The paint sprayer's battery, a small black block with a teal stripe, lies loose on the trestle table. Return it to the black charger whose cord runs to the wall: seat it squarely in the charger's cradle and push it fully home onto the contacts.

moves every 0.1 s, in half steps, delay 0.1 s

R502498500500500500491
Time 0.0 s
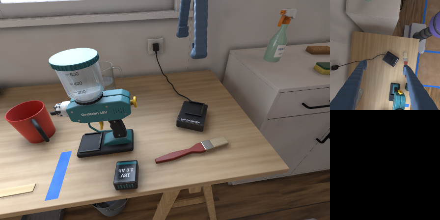C540 R521556402500600500514500401190e588402333

R497500486500506500500
R487506465500516500483
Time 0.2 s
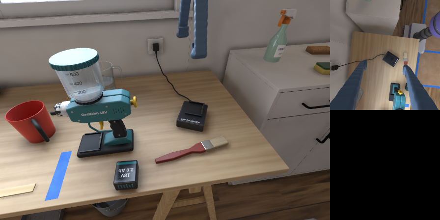C540 R521556402500600500514500401181e588402333

R477512438500526498500
R470518418500534498491
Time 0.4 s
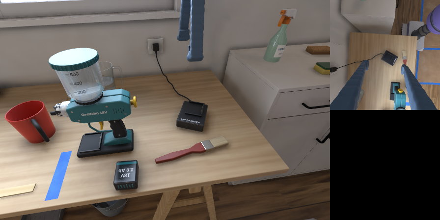C540 R520557399500600500509500400170e588401331

R463524408500540498500
R463524406498542498491
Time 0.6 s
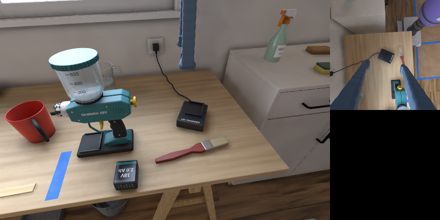C540 R516560388502600500493501400161e585400327

R461524409498540498500
R459526409496540500491
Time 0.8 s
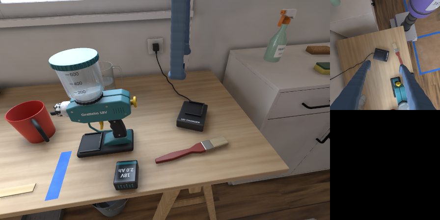C540 R511563378503600500477501403152e582400322

R455528409496542500500
R455530413496542500490
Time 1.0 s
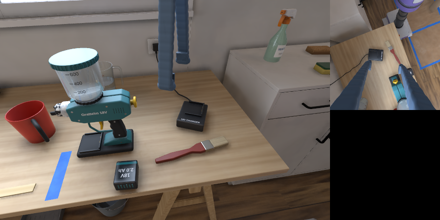C540 R507566368503600500463501407143e579400318

R452532415496540500500
R450532416496540500491
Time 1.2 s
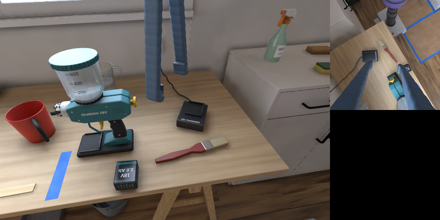C540 R502569359504600499449501414133e575401315

R448534420496542500500
R446538422496542500491
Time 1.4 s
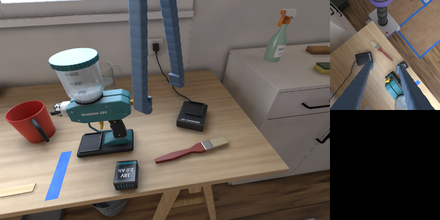C540 R497572352504600498439501421124e570403312

R444540424496540500500
R445544428496540500490
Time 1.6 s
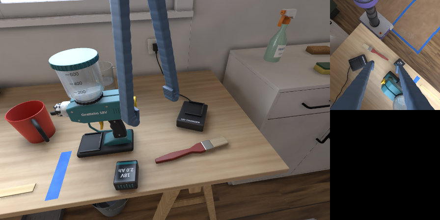C540 R490578341505600497425501434115e565406309

R443550432496542502500
R439554436496542502491
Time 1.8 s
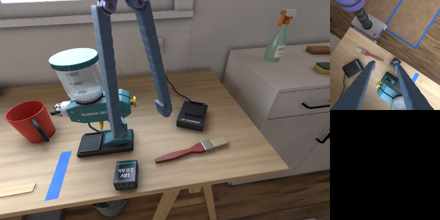C540 R483583334505600496416502446105e559410307

R442560444496542502500
R442568454496540502500
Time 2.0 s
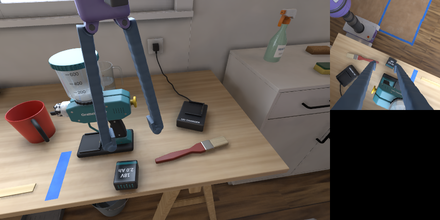C540 R477589327504600495408502460096e553415305

R455570465496538504500
R468568476496532504500
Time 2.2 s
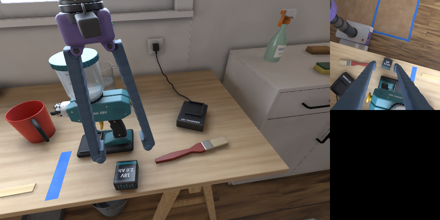C540 R472595323504600494404502471096e547421303

R481554487498526504500
R492540497498518504500
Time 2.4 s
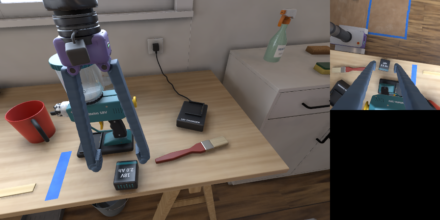C540 R468605320503600492401502486096e542426303

R500522498498512504500
R502506500
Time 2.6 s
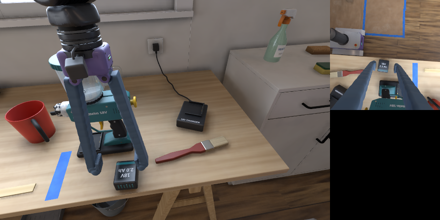C540 R467609320501600492400501491096e540429304

hold
hold
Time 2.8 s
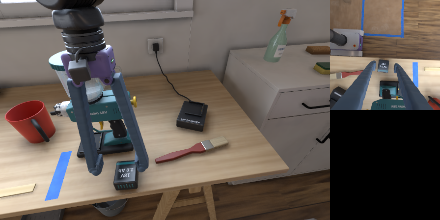C540 R467609320500600491400500493096e540429305

hold
hold
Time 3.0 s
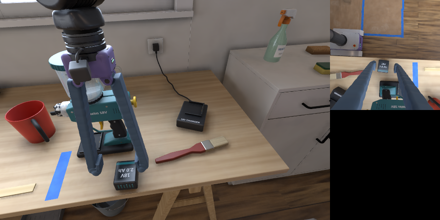C540 R467609320500600491400500493096e541429304

hold
R502494502
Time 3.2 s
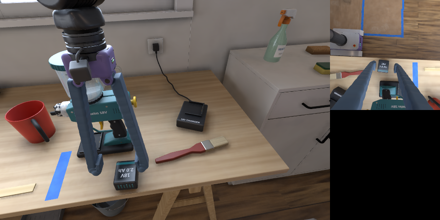C540 R467609320500600491400500493096e541429305

hold
hold
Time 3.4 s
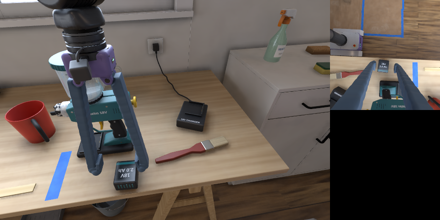C540 R467609320500600491400500493096e541429305

hold
R509516507
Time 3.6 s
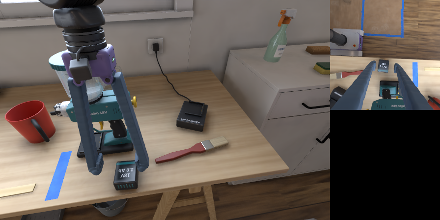C540 R467609320500600491400500493096e541429305

R515536513500498498500
R513550511
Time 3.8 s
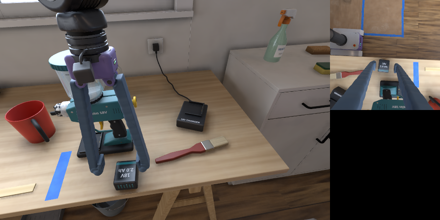C540 R468612321500600491400500493096e540429305

R506548506
R504536500
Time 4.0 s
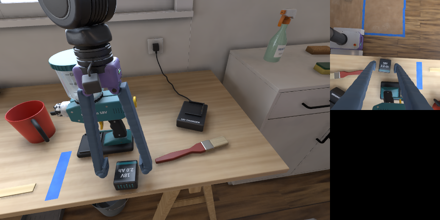C540 R469616322501600491400501492096e538433307

R504522500
R502508500
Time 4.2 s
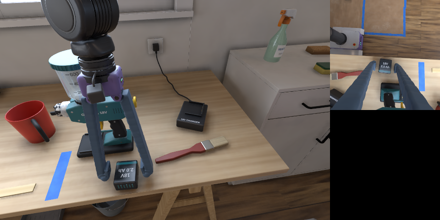C540 R469621322502600491400501492096e537436308

R502500500
hold
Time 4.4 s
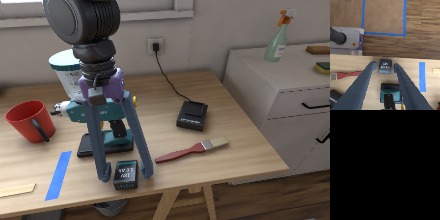C540 R469622322501600491400501492096e536436308

R500496500500500500460
R500496500500500500460
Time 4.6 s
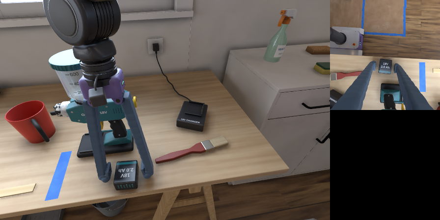C540 R469622322501600491400501492096e536436308

R502498500500500500460
R502498500500500502460
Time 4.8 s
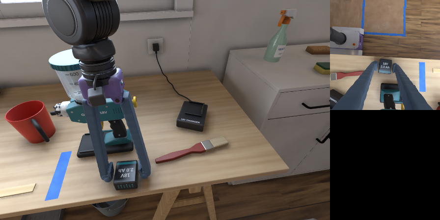C540 R469622322501600491400501492068e536436308

R502496500500500502490
R502496500502500500490
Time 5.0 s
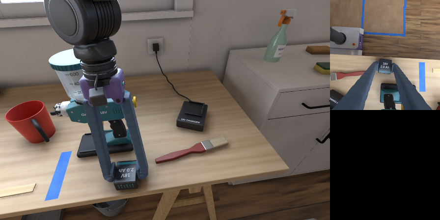C540 R469622322501600491400500492064e536436308

R502498500502500498490
R502498500500500500500
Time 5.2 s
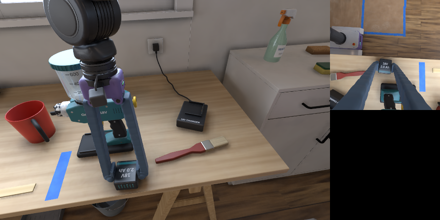C540 R469622322501600492400501492064e536436307

hold
hold
